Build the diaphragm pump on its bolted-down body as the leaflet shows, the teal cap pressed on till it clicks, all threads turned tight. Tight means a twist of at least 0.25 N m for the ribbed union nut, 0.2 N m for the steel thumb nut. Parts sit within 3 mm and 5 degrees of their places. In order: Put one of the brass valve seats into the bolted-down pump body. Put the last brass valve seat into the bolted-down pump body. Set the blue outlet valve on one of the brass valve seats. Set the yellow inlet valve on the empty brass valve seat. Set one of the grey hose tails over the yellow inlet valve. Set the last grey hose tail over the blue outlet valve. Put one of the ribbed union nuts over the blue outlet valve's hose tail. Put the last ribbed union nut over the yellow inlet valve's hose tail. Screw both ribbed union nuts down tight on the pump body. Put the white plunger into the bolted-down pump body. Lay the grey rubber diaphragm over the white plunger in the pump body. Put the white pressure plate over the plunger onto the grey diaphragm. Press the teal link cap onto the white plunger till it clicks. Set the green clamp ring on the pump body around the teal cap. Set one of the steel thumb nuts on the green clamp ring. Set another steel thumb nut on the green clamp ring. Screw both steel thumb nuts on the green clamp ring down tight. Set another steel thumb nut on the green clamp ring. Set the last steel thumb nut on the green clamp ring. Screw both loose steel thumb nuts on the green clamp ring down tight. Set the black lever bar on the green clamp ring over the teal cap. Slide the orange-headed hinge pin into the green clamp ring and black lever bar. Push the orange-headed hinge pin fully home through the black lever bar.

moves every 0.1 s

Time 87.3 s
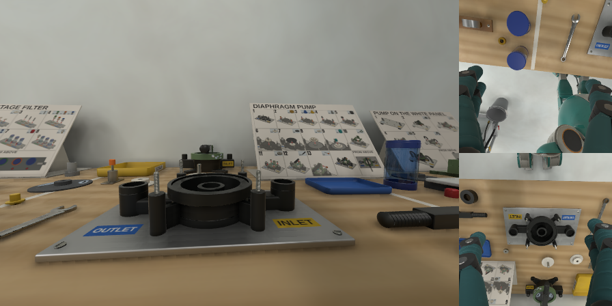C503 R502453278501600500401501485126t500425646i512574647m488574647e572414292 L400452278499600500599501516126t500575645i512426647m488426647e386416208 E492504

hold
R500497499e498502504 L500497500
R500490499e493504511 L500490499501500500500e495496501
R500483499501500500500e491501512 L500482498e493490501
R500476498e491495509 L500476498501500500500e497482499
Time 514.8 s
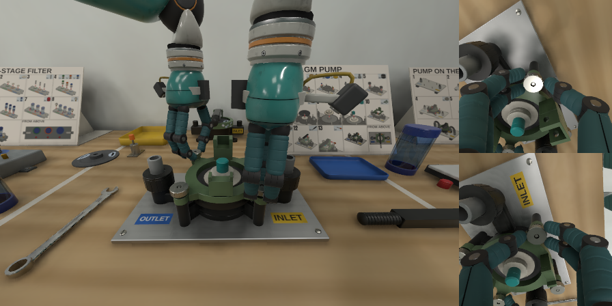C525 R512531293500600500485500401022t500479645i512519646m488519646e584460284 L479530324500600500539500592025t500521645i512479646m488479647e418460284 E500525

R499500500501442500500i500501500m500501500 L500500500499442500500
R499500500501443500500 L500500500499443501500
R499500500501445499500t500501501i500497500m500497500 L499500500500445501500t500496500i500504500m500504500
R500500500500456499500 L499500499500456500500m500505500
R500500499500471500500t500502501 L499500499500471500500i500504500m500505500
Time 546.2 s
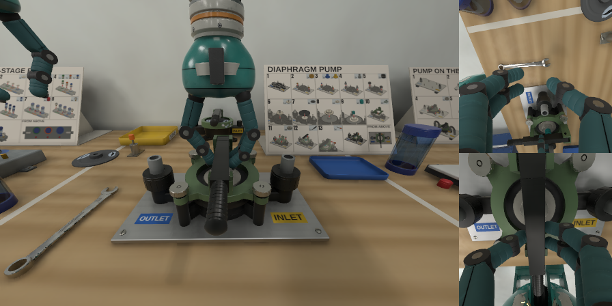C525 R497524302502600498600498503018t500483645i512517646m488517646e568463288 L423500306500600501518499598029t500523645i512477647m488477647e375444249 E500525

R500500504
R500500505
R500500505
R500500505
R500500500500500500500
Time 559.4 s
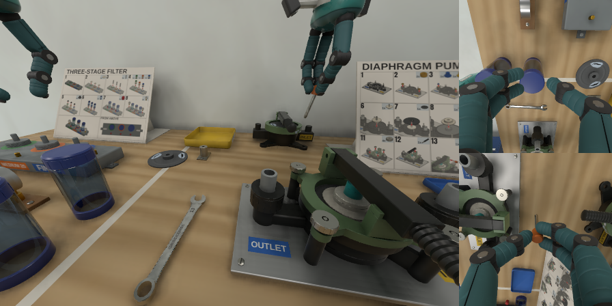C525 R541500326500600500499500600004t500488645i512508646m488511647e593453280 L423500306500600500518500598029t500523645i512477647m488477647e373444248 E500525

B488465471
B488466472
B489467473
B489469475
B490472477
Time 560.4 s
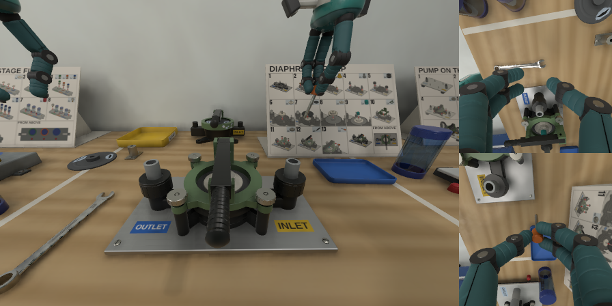C525 R541500326500600500499500600004t500488645i512508646m488511647e596453278 L423500306500600500518500598029t500523645i512477647m488477647e375444249 E500525

hold
hold
hold
hold
hold
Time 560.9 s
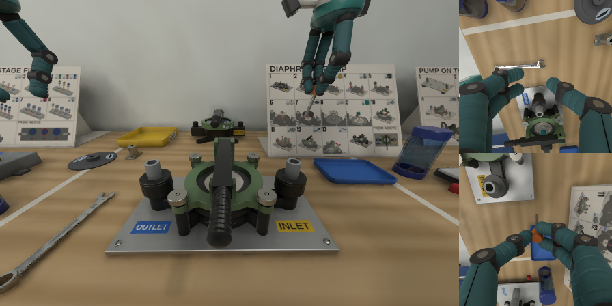C525 R541500326500600500499500600004t500488645i512508646m488511647e596453278 L423500306500600501518499598029t500523645i512477647m488477647e375444249 E500525

hold
hold
R497504501500500510500
R495509502499501520500
R496511502499501523500
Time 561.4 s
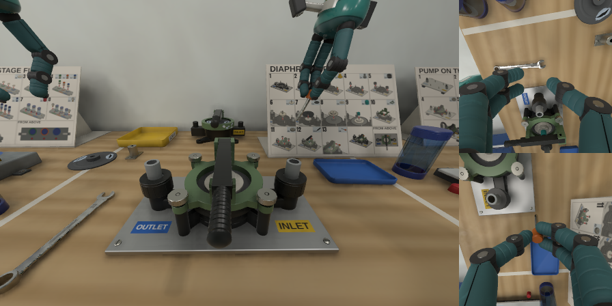C525 R539502327481598499500501600004t500488645i512508646m488511646e600457277 L423500306500600501518499598029t500523645i512477647m488477647e375444249 E500525

R495511502499501523500
R493512501499501523500
R493512502499501523500t500506498i500496498
R494512502499501524500
R494513502498501524500
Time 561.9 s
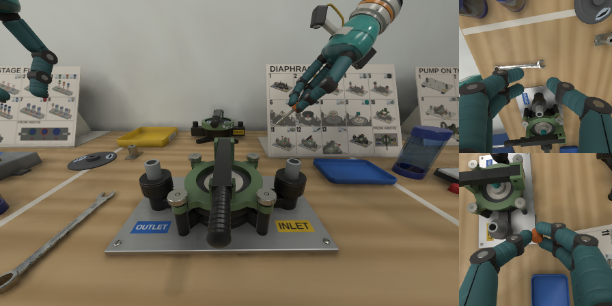C525 R534508328441581497501504600004t500488645i512508645m488511646e610470270 L423500306500600501518499598029t500523645i512477647m488477647e375444249 E500525

R493513501498501523500
R493513501499500523500m500494498
R493513501499501523500
R492515501498501523500t500507497m500493498
R487520501498501523500t500506498m500494498
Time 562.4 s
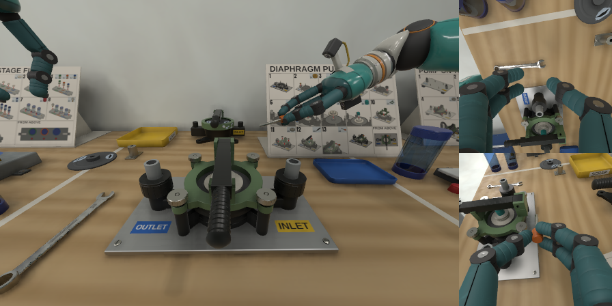C525 R528515328412548496499507600004t500488645i512508645m488511647e613489264 L423500306500600501518499598029t500523645i512477647m488477647e375444249 E500525

R483525501499501523500e488541493
R481526500499501520500e484540493
R483522499499501516500e481538494
R490513499499501510500
hold
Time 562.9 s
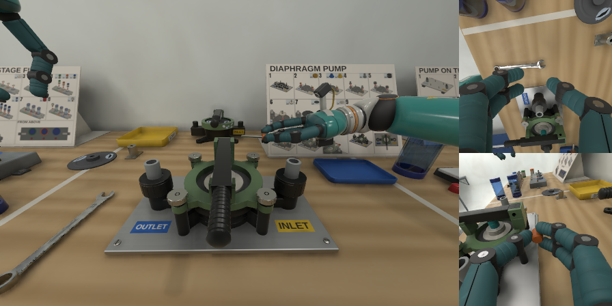C525 R520524328402520497498509600005t500488645i512508645m488511647e605509261 L423500306500600501518499598029t500523645i512477647m488477647e375444249 E500525

Rt500505498i500497499
hold
R499501498m500495498
R497501487501499499500
R495502477501498498500
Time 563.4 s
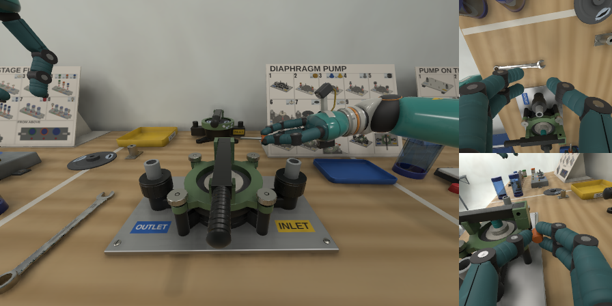C525 R520525324402522496498508600005t500488645i512509646m488511647e606509259 L423500306500600500518500598029t500523645i512477647m488477647e375444249 E500525

R495501476
R496501480500499499500
R497501489500499500500
hold
R500500500
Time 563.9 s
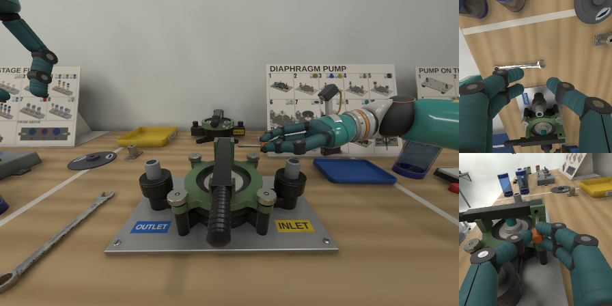C525 R518526317403523494496509600005t500488645i512509646m488511647e610510255 L423500306500600500518499598029t500523645i512477647m488477647e375444249 E500525

hold
hold
R498499500
R495499500
R494499500
R494500500
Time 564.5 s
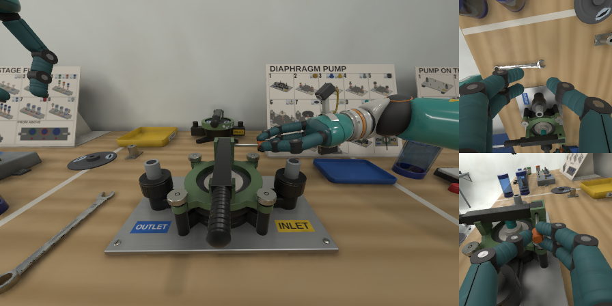C525 R516525317403523494496509600005t500488645i512509646m488511647e609510255 L423500306500600501518499598029t500523645i512477647m488477647e375444249 E500525

R494500500
R494500499
R494500499
R494500500
R494500500
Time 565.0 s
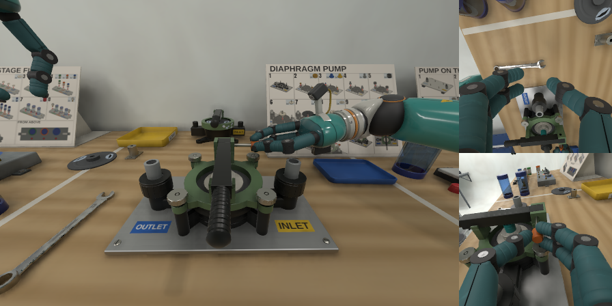C525 R513525317403523494496508600005t500488645i512509646m488511647e608511256 L423500306500600501518499598029t500523645i512477647m488477647e375444249 E500525

R495500500
R495500500
R494500500
R494500499
R494500499
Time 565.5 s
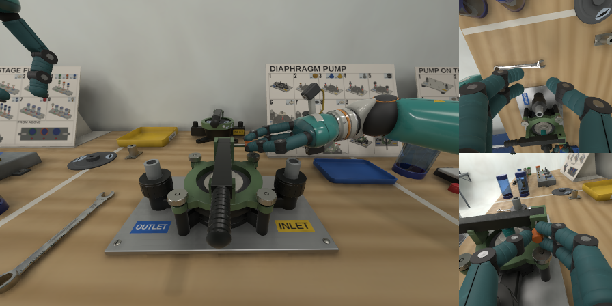C525 R510525317403523494496509600005t500488645i512509646m488511647e607511257 L423500306500600501518499598029t500523645i512477647m488477647e375444249 E500525

R494500500
R494500500
R495500500
R495500500
hold
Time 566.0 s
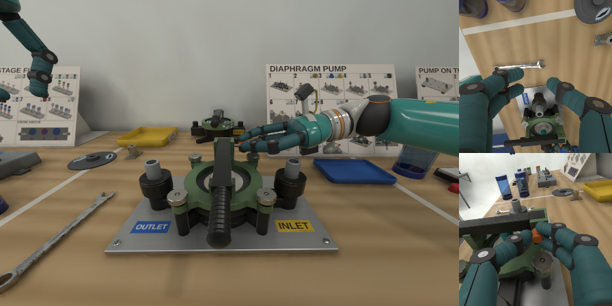C525 R507525317403523494496509600005t500488645i512509646m488511647e605512258 L423500306500600501518499598029t500523645i512477647m488477647e375444249 E500525

hold
hold
Rt500502499i500499499m500497499
Rt500501500i500499500m500499500
Rt500498500i500502500m500502500
Rt500497500i500503500m500503500
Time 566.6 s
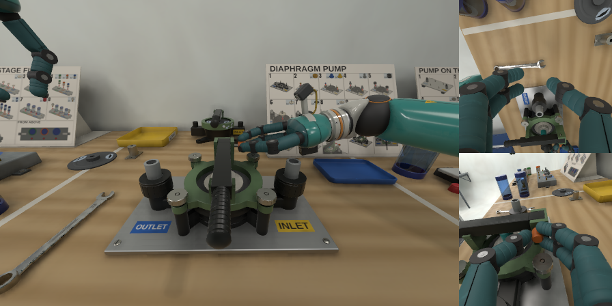C525 R507525317403523494496509600007t500487646i512509646m488513647e605512258 L423500306500600501518499598029t500523645i512477647m488477647e375444249 E500525

Rt500496500i500505500m500504500
Rt500492500i500510501m500508500
hold
Rm500505500
Ri500503500
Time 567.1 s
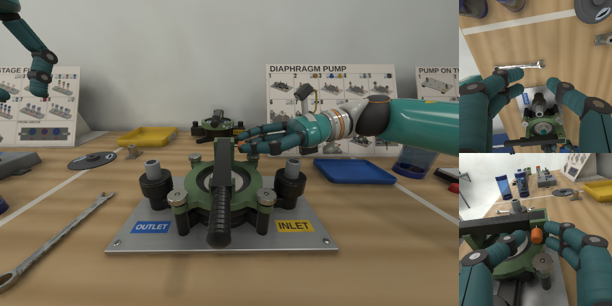C525 R507525317403523494496509600024t500479645i512519647m488520647e605512258 L423500306500600501518499598029t500523645i512477647m488477647e375444249 E500525

hold
R504499500i500501500
R513499500
R516500504
R513502510
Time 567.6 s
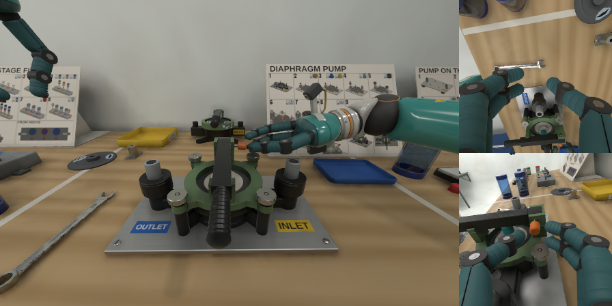C525 R512525318403523494496508600025t500478645i512520646m488521647e607511257 L423500306500600501518499598029t500523645i512477647m488477647e375444249 E500525

R505502513
R498502512
R496502509
hold
hold
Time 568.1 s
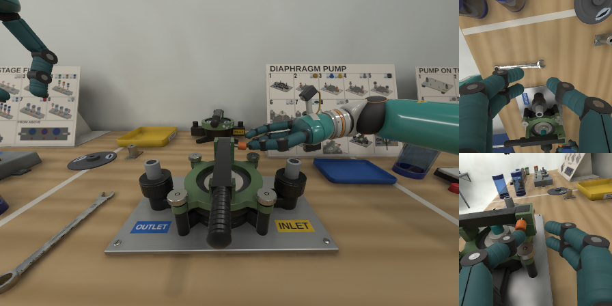C525 R512526323403522494496508600025t500478645i512520646m488521647e603511260 L423500306500600501518499598029t500523645i512477647m488477647e375444249 E500525

hold
R499500500
R497500500
R495500500
R495500500
R495499500
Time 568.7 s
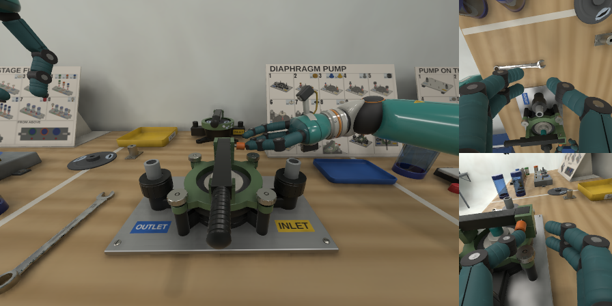C525 R510526323403523494496508600025t500478645i512520646m488521647e603511261 L423500306500600501518499598029t500523645i512477647m488477647e375444249 E500525

R495499500
R496500501
R496500500
R500500500
hold
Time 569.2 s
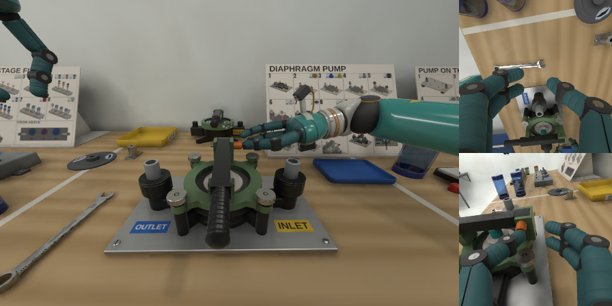C525 R509526323403523494496508600025t500479645i512520646m488521647e602511261 L423500306500600501518499598029t500523645i512477647m488477647e375444249 E500525

hold
hold
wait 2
R515495500500500499500
R529489499500500497500
R532484498501500490500
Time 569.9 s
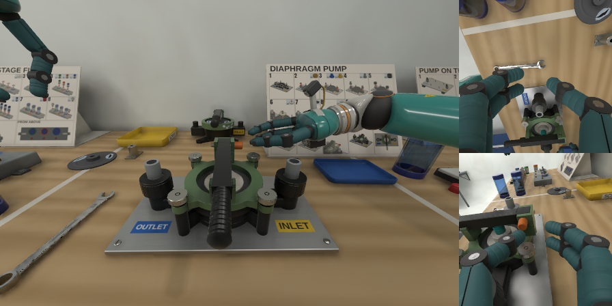C525 R515524323403525494496508600025t500478645i512520646m488521647e606509260 L423500306500600501518499598029t500523645i512477647m488477647e375444249 E500525

R528481497502499482500
R525477496502499478500
R523478495502499478500
R523478495502499478500
R524478495502499478500
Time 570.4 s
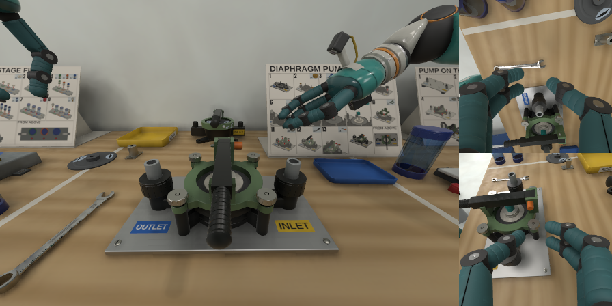C525 R530513320420559495498505600025t500478645i512520646m488521647e617487261 L423500306500600500518499598029t500523645i512477647m488477647e375444249 E500525

R524477495503499478500
R523478495502499478500
R522478494502498478500
R521479495502498478500
R520481495501499480500
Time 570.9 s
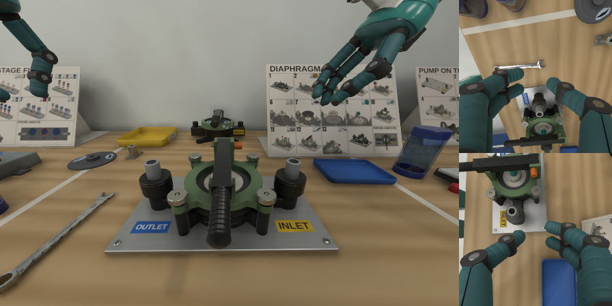C525 R544502318451587498497501600025t500478645i512520646m488521647e618468263 L423500306500600500518499598029t500523645i512477647m488477647e375444249 E500525

R517485496501499483500
R510491498501499490500
hold
hold
hold
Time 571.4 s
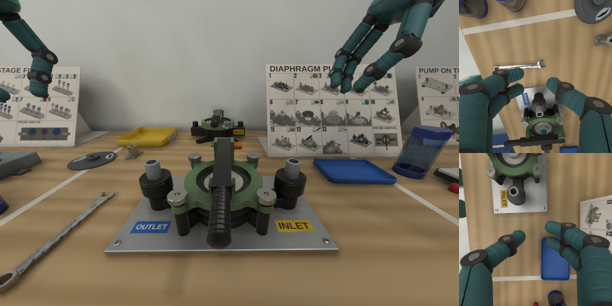C525 R549498317466594499496500600025t500478645i512520646m488521647e617462264 L423500306500600500518500598029t500523645i512477647m488477647e375444249 E500525

hold
hold
hold
hold
hold
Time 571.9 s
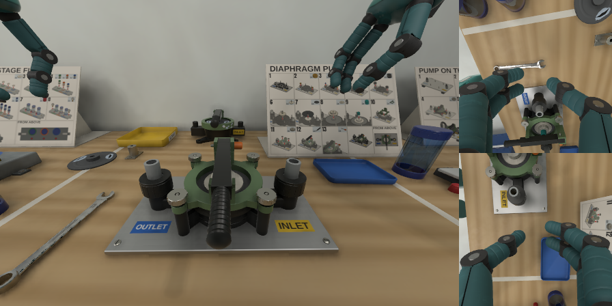C525 R549498317465594499496500600025t500478645i512520646m488521647e617462264 L423500306500600501518499598029t500523645i512477647m488477647e375444249 E500525

done
